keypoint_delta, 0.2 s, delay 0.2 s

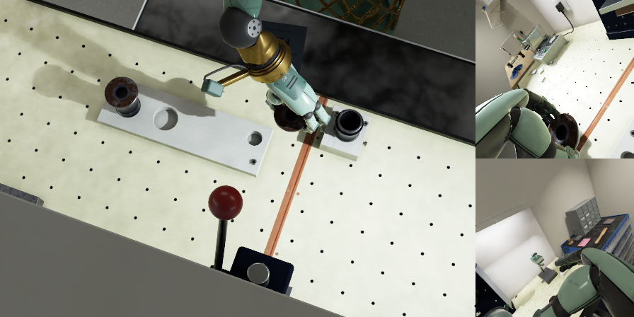R -70 742 710, 17 36 -92, -98 9 -15, 81, tips 13 -10 103, 18 89 104, 3 90 105. L 51 1058 373, 0 100 0, -85 0 52, 48, tips 13 -5 105, 18 -65 105, 3 -65 105. Camera 1182, -3 96 28, 100 3 0

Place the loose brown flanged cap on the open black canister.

R500500500500500500500500500 L566500505507501478494500523t501484499i499512498m500505499
